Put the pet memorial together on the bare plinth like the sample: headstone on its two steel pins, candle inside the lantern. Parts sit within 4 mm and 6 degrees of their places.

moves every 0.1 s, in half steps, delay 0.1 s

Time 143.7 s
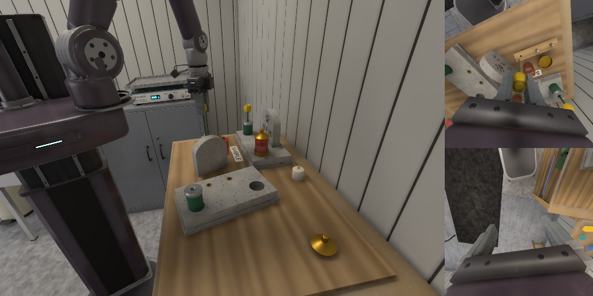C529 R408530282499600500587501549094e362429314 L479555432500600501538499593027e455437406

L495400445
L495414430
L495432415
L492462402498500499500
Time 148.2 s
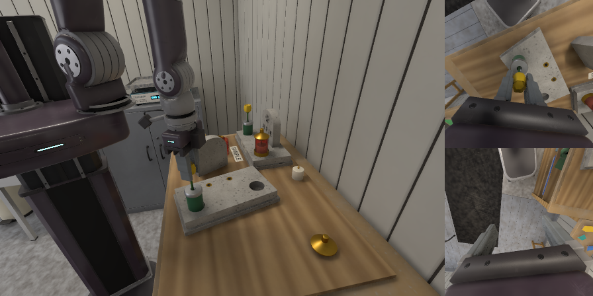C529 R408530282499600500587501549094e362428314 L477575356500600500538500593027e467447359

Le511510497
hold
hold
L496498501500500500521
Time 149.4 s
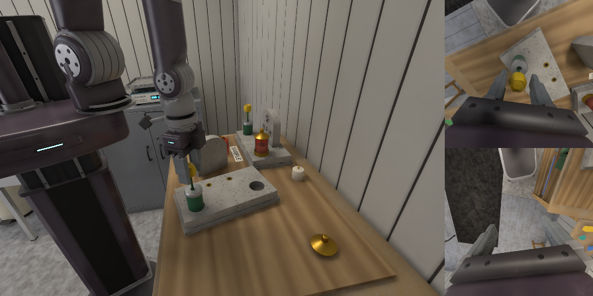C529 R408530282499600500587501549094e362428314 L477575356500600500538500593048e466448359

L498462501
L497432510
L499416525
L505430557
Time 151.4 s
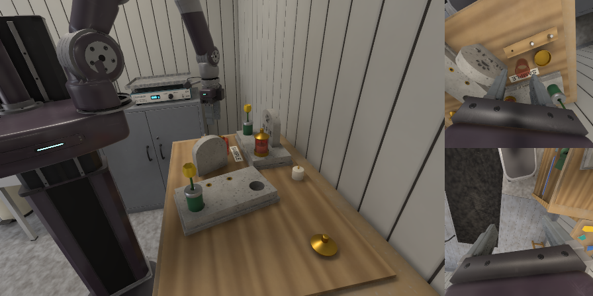C529 R408530282499600500587500549094e362428314 L488574443500600499538501593048e463454416

L507572585
L504580566
L503582542
L500566521
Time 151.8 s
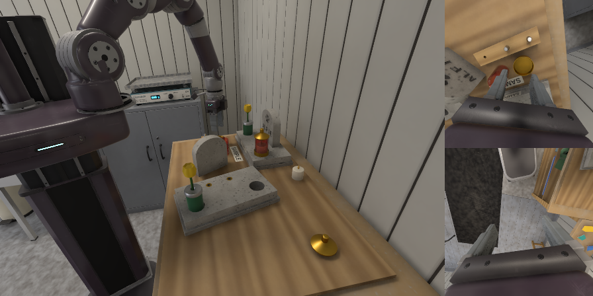C529 R408530282499600500587501549094e362428314 L490591459500600499538501593048e467474430

L498544508502500499531
L496522501
hold
hold
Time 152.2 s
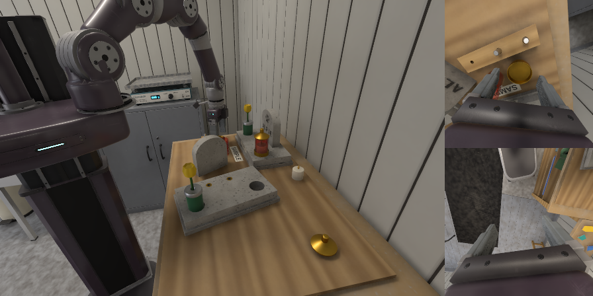C529 R408530282499600500587501549094e363428314 L490597460500600500538500593079e468479432

hold
hold
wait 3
L497508503
L499516504
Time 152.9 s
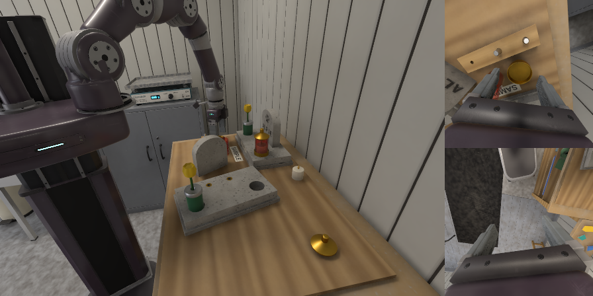C529 R408530282499600500587501549094e362428314 L490597460500600501538499593079e468479432

L497524503
L498528501
L496524501
L496516499
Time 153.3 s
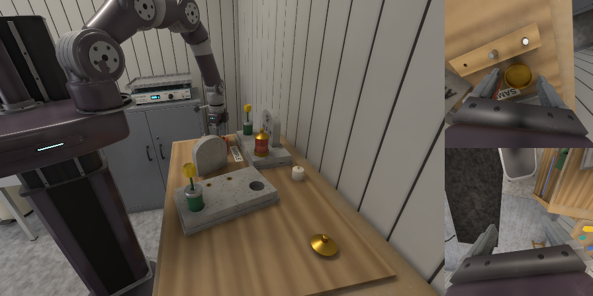C529 R408530282499600500587501549094e362428314 L491603461500600500538500593079e469484433

hold
hold
L498500501498500499472
hold
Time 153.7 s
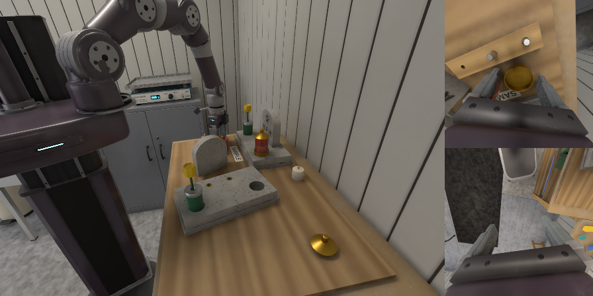C529 R408530282499600500587501549094e363428314 L491603461500600500538500593073e469485433

L498500501500500500500
hold
L496500499
L496500499500500500493
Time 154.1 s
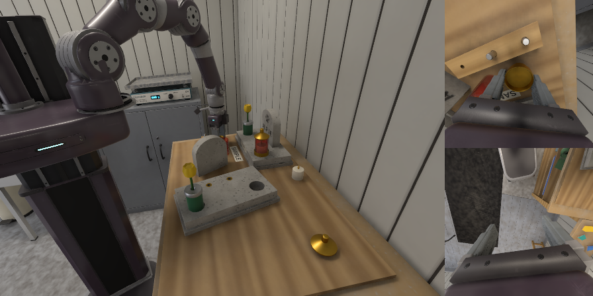C529 R408530282499600500587501549094e363428314 L491604461500600500538500593055e469485433

L496500499500500500504
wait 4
L498484501
L498462501
L499432498
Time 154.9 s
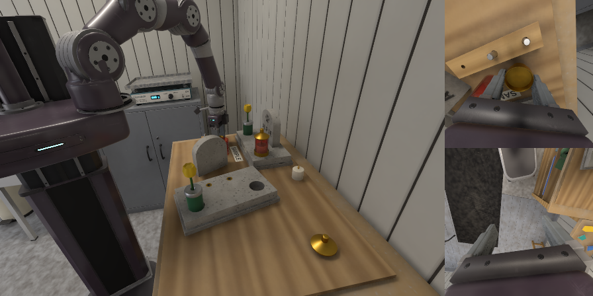C529 R408530282499600500587501549094e363428314 L491602461500600500538500593055e469482432

L499410489
L506404471498498499500
L514414450
L524430430498498499500
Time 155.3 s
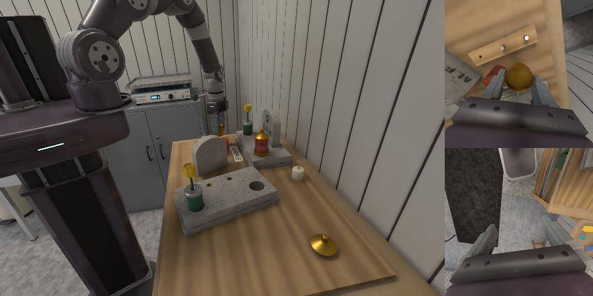C529 R408530282499600500587501549094e363428314 L492584457500600500537499593055e467466425

L528440416
L529450411498498499500
L528454408498496501500
L529460406
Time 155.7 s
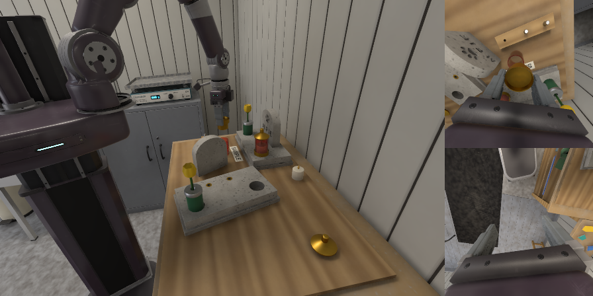C529 R408530282499600500587501549094e362428314 L498572439500600501535499594055e469455411

L531468405498496499500
L532488403
L532506403498496499500
L532524403
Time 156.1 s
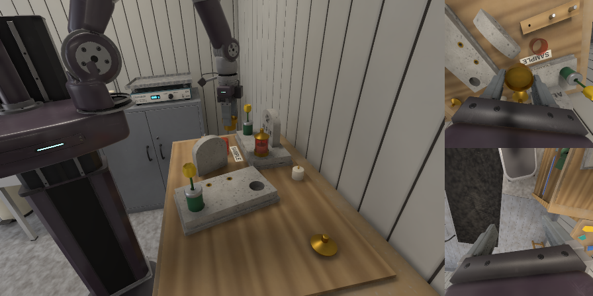C529 R408530282499600500587501549094e362428314 L505567420500600501533500594055e472450399

L532534403498496499500
L529538404
L529540404499496498500
L529542404
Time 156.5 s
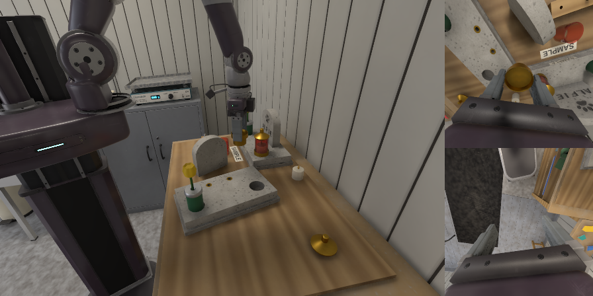C529 R408530282499600500587501549094e362428314 L513574400499600500531500595055e481455388

L528542408498498499500
L526540414498498499500
L524536424498496499500
L516526442
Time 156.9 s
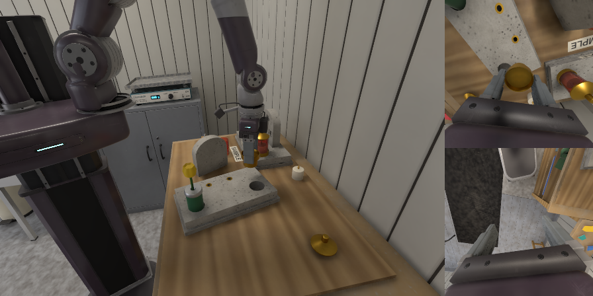C529 R408530282499600500587501549094e362428314 L519583381500600500529500596055e488463377

L508516463
L503508482
hold
hold
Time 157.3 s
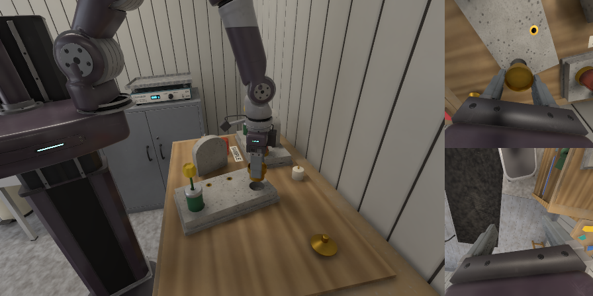C529 R408530282499600500587501549094e362428314 L522586375500600500528500596055e490465374

L496498501
hold
hold
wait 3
L498516501
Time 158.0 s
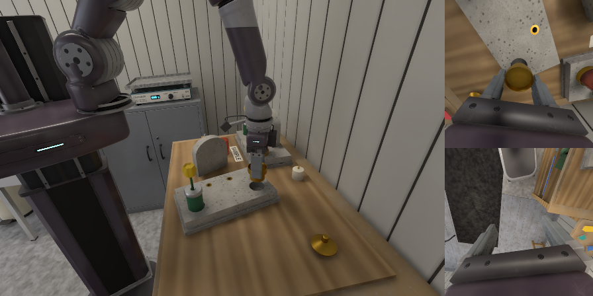C529 R408530282499600500587501549094e362428314 L522586374500600500528500596055e490465374

L496532501
L496532501
L496524501
L496516501
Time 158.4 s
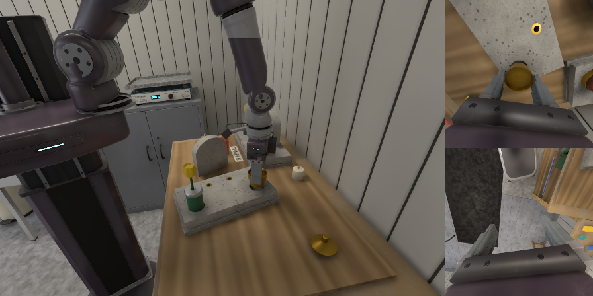C529 R408530282499600500587501549094e362428314 L522592375500600500528500596055e492470374

L496516501
L498520501
L496528501
L496526501
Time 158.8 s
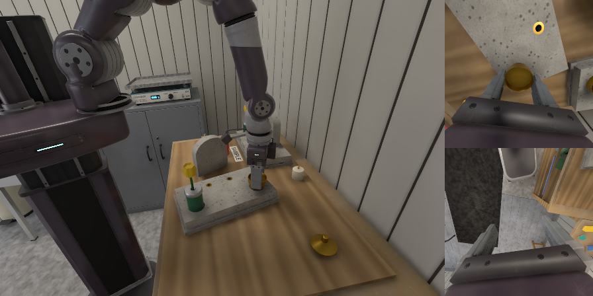C529 R408530282499600500587501549094e362428314 L522597375500600500528500596055e494474374

L498520501
hold
L496502501
hold
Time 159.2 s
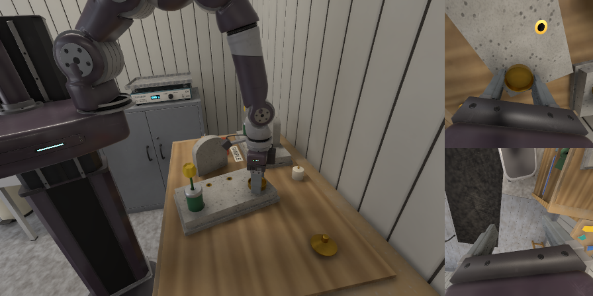C529 R408530282499600500587501549094e362428314 L522600375500600500528500596056e495476374

hold
L496502501500500500513
hold
hold
hold
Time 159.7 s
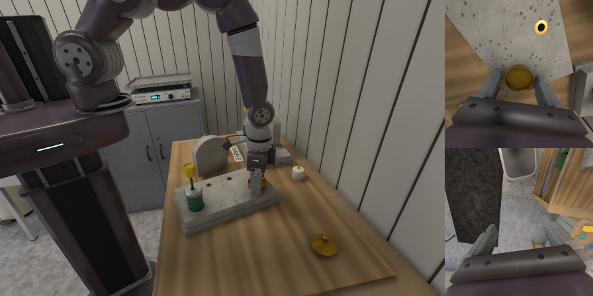C529 R408530282499600500587501549094e362428314 L522600375500600500528500596068e495476374

hold
hold
L498484501
L503466505
L525452515499498498500
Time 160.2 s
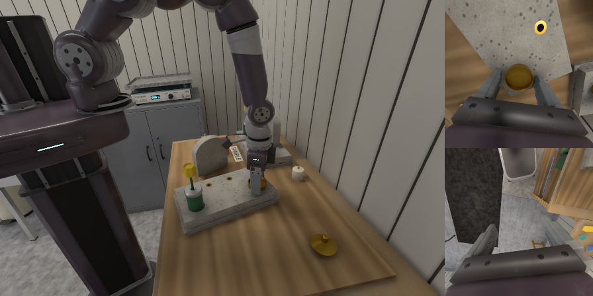C529 R408530282499600500587501549094e362428314 L522598375500600500528500596068e495476374

L550450529499496498500
L572468541500494500500
L586492547499492502500
L592508549500492500500
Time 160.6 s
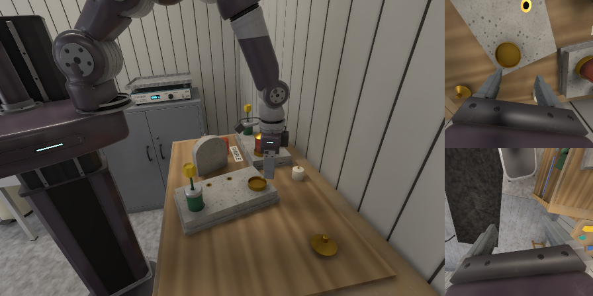C529 R408530282499600500587500549094e362428314 L536590382500600499524501597068e496474379

L590512550501492498491
L580514548501494498500
L570514540501494498500
L550512529
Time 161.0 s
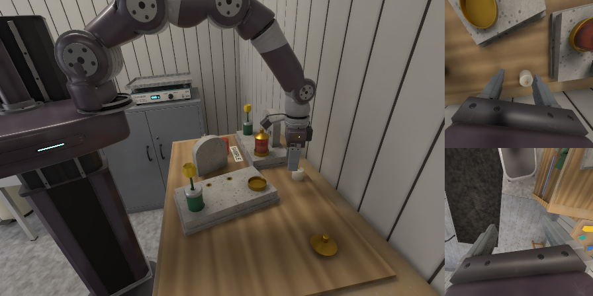C529 R408530282499600500587501549094e362428314 L554593392499600499519501598059e502487385

L530508519501498498500
L512504510501498498500
hold
hold
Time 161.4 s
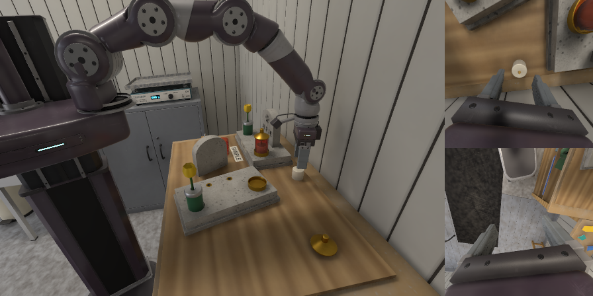C529 R408530282499600500587501549094e362428314 L559594395500600499517501598059e503492386

hold
hold
hold
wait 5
L494498500
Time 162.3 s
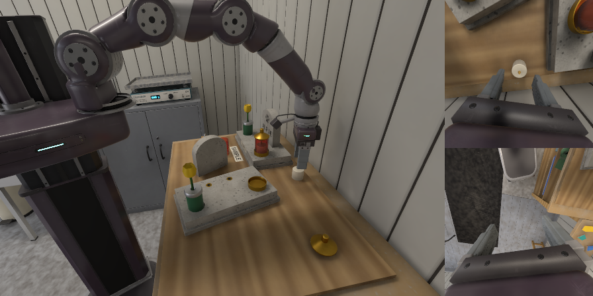C529 R408530282499600500587501549094e362428314 L559594395500600499517501598059e503492386

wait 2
L494512500
L494528500
L494544500
L496548501
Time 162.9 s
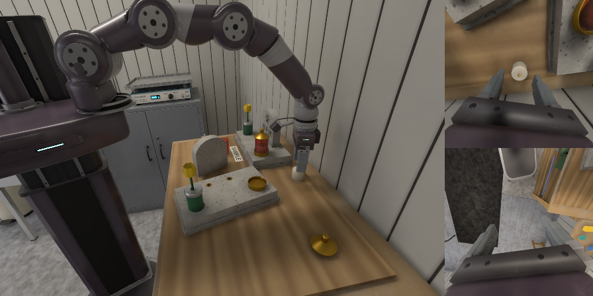C529 R408530282499600500587501549094e362428314 L559598395500600499517501598059e503494386

L494542500
L494526500
L494510500
hold
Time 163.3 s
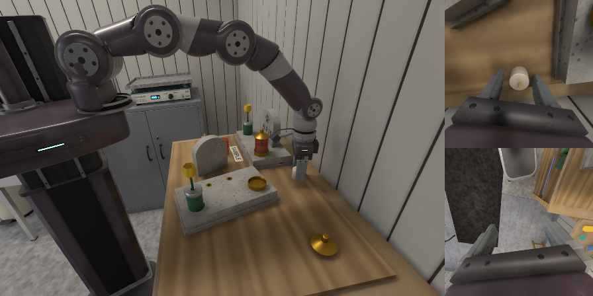C529 R408530282499600500587501549094e362428314 L559606395500600499517501598059e504503386

hold
L494498500500500500473
hold
hold
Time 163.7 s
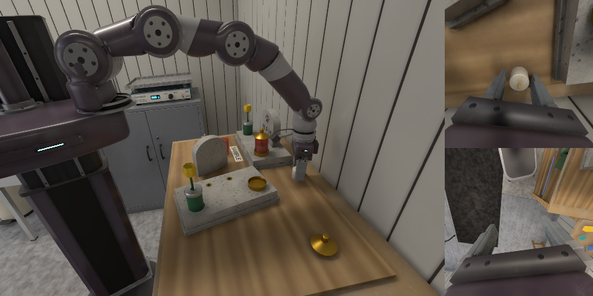C529 R408530282499600500587501549094e362428314 L559606395500600499517501598036e504503386

hold
hold
L494496500501500498495
hold
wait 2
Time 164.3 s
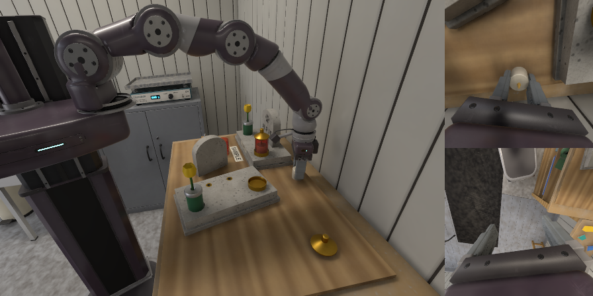C529 R408530282499600500587501549094e362428314 L559606395501600500517500598035e504502386

L492482500
L487464496
L465446484500498500500
L442438471499496502500
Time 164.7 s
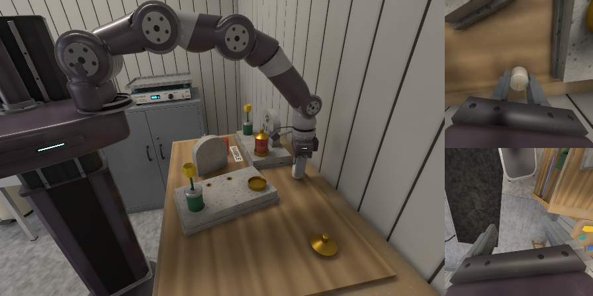C529 R408530282499600500587501549094e362428314 L557602394501600500517500599035e503494385

L422438461499494502500
L411448456499494502500
L405460453499492502500
L405468453499492502500
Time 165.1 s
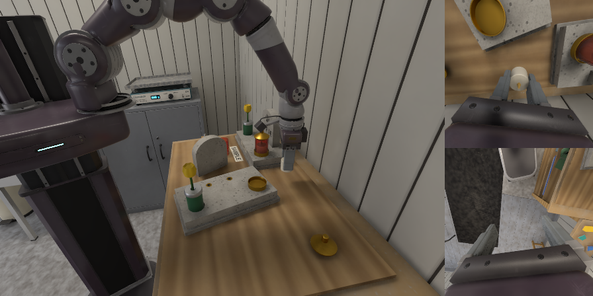C529 R408530282499600500587501549094e362428314 L542590386501600500513500599035e496474380

L409482456499494502500
L416494460499494502500
L436500469
L460500480499496502500
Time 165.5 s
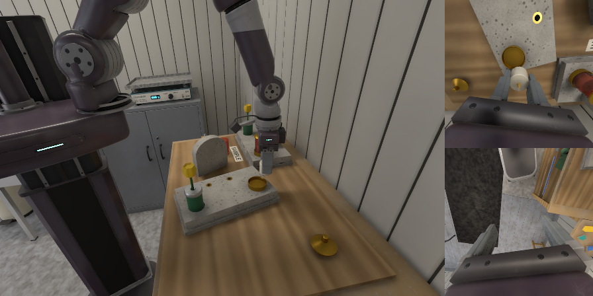C529 R408530282499600500587501549094e362428314 L525587377501600500508500600035e490466375

L480500490
hold
L496500501
hold
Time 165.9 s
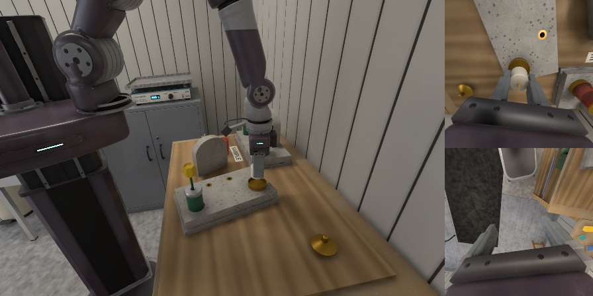C529 R408530282499600500587501549094e362428314 L521587375500600500507500600035e490466374

hold
hold
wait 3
L496512501
L496524501
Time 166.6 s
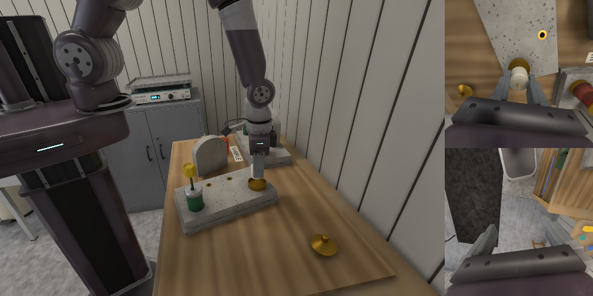C529 R408530282499600500587501549094e362428314 L521588375500600500507500600035e490466374

L496524501
L496518501
L496514501
L496514501
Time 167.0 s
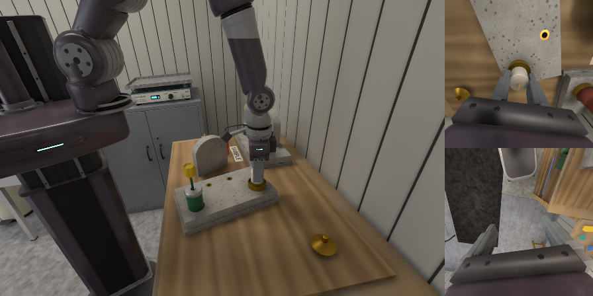C529 R408530282499600500587501549094e362428314 L521592375500600500507500600035e492470374

L498514501
L496516501
L496510501
hold
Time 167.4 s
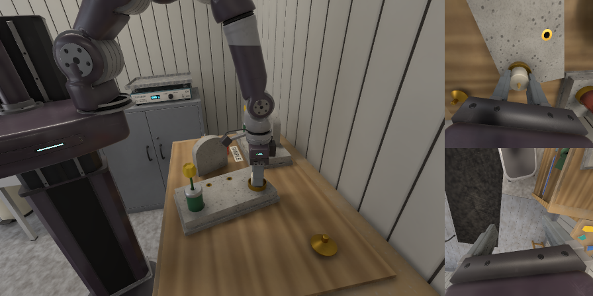C529 R408530282499600500587501549094e362428314 L521596375500600500507500600035e493473374

hold
L498502501500500500515
hold
hold
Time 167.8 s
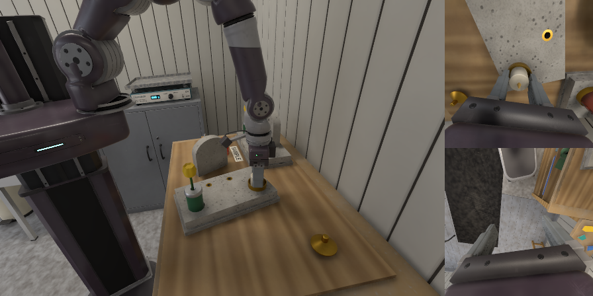C529 R408530282499600500587501549094e362428314 L521596375500600500507500600050e493473374

hold
L496498501
hold
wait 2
L498482501
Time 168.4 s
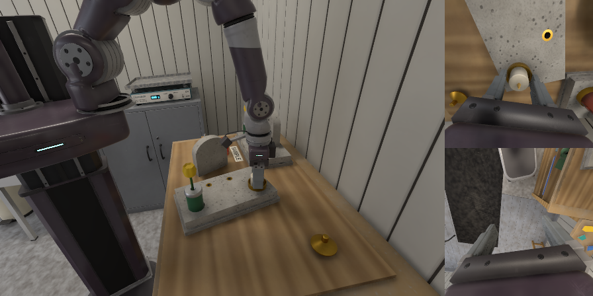C529 R408530282499600500587501549094e362428314 L521596375500600500507500600050e493473374

L497462503
L492436512498498499500
L486422529498494499500
L475428558500486500500
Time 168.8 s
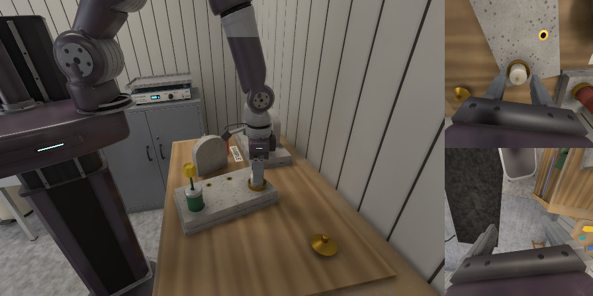C529 R408530282499600500587501549094e362428314 L521587376500600500506500600050e488463376

L467448582500478500500
L463466595500474500500
L462476599499474502500
L460482599501474502500
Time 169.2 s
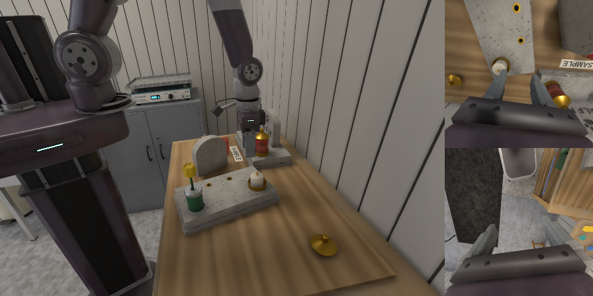C529 R408530282499600500587501549094e362428314 L514576393501600499491501600050e480456388

L459484601502474501500
L459488603502474501500
L458492605500472500521
L459502603500474500500
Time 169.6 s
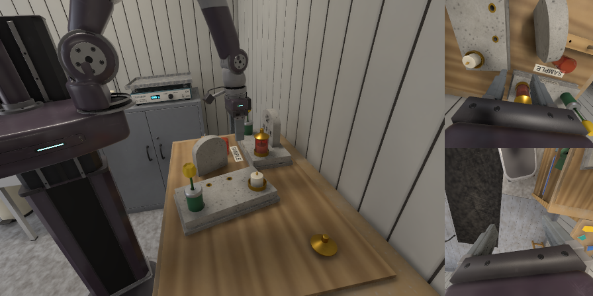C529 R408530282499600500587501549094e362428314 L508573411501600499475501597050e476454397

L459512603502474501500
L462526599501474502500
L464540592502476501500
L470560570502482501500
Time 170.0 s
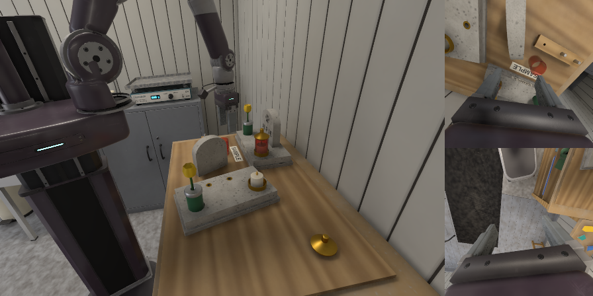C529 R408530282499600500587501549094e362428314 L499576434500600499455501589071e471459413

L478570550502486501500
L486560527
L492540512
L495520505
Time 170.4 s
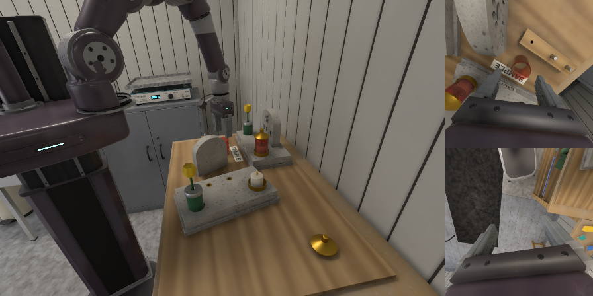C529 R408530282499600500587501549094e362428314 L496588443500600499448501585071e472469420

hold
hold
hold
hold
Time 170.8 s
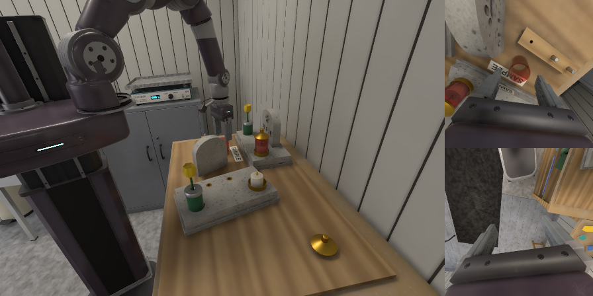C529 R408530282499600500587501549094e362428314 L496590443500600500448500585071e472470421

hold
hold
L498502501
hold
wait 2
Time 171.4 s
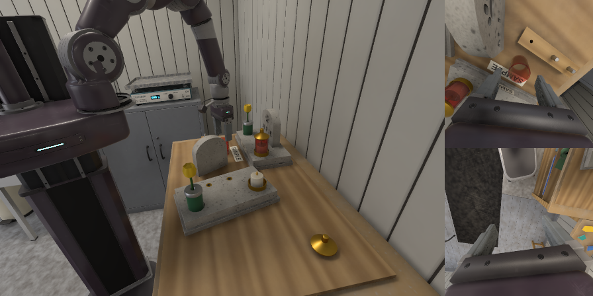C529 R408530282499600500587501549094e362428314 L496590443500600500448500585071e472470421

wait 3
L494510498
L492524498
L494538498
L496542501
L496534501
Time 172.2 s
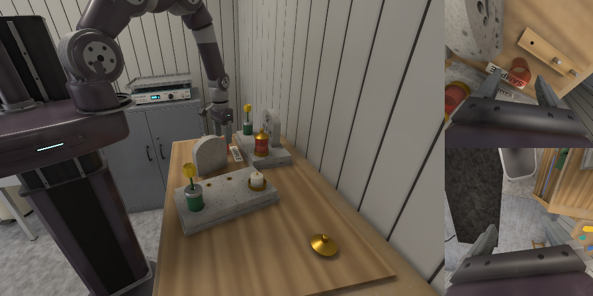C529 R408530282499600500587501549094e362428314 L495596442500600499448500585071e474476423

L498522501
L496510499
hold
hold
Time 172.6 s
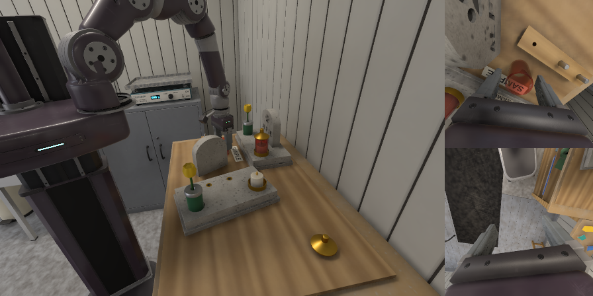C529 R408530282499600500587501549094e362428314 L495600443500600500448500585071e475478423

L498500501500498500473
hold
hold
hold
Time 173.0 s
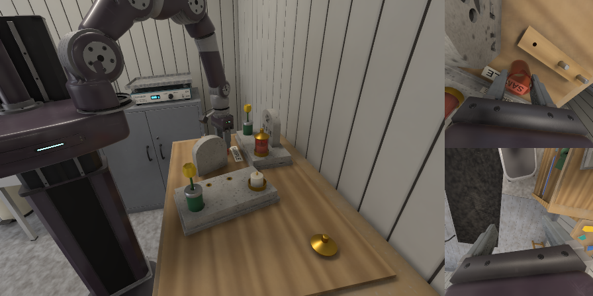C529 R408530282499600500587501549094e362428314 L495600443500600500447500585048e475478423

hold
L496500501501500498495
hold
hold
hold
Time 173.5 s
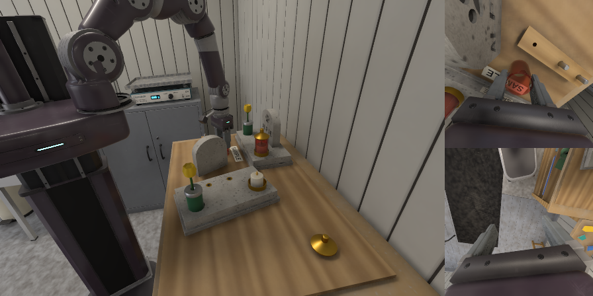C529 R408530282499600500587501549094e362428314 L495600443501600500447500585048e474478423

L498482501
L498460499
L499428496
L500404492
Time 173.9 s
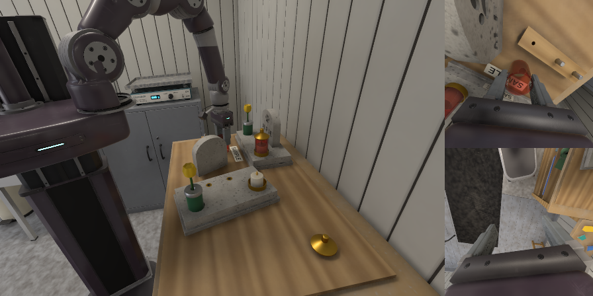C529 R408530282499600500587501549094e362428314 L496592442501600500447500585048e473471421

L502390484
L507390475498500501500
L515404454
L523422432
